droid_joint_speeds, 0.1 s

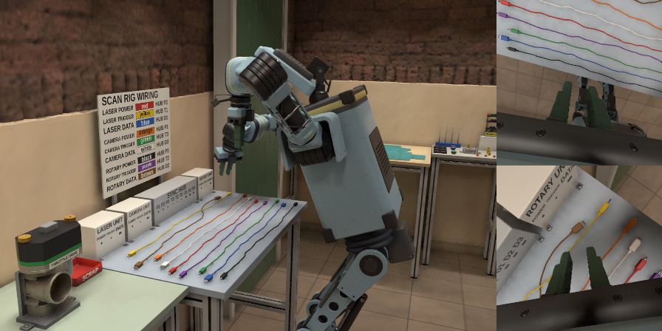R joints 111 31 -93 106 -115 98 -65, 527 -167 960, 31 -28 -91, -66 -75 0, 22. L joints 7 131 49 132 -44 81 -116, 303 227 1169, 2 -1 -100, 4 -100 1, 22. Torso joints 442. Base. Camera -267 1656 1454, 34 -91 -23, -93 -36 1

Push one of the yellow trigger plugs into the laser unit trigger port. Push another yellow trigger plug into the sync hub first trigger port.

[-0.01, -0.01, 0.00, -0.02, 0.00, -0.01, -0.01, 0.80, 0.21, -0.16, -0.32, -0.07, -0.20, 0.02, 0.05, 0.80, 0.001, 0.000, 0.000, 0.00]
